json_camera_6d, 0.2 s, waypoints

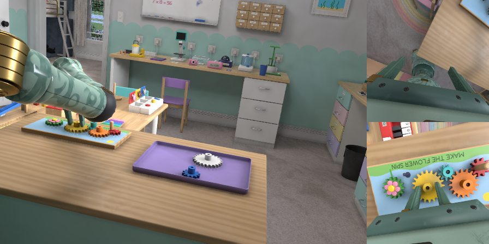R -381 0 1250, -4 80 60, 98 14 -13, 36. L -628 -174 920, -12 95 29, 99 10 7, 110. Base. Camera 456, 11 -95 -29
{"right": {"position": [-0.381, 0.000, 1.250], "rotation": [0.189, -0.580, 0.793, 0.981, 0.145, -0.128], "gripper": 0.036}, "left": {"position": [-0.628, -0.174, 0.920], "rotation": [-0.043, -0.297, 0.954, 0.992, 0.097, 0.075], "gripper": 0.110}, "base": [0.000, 0.000, 0.000]}

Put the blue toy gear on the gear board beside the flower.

{"right": {"position": [-0.375, -0.018, 1.242], "rotation": [0.189, -0.580, 0.792, 0.981, 0.144, -0.129], "gripper": 0.036}, "left": {"position": [-0.628, -0.174, 0.920], "rotation": [-0.043, -0.297, 0.954, 0.992, 0.097, 0.075], "gripper": 0.110}, "base": [0.000, 0.000, 0.000]}
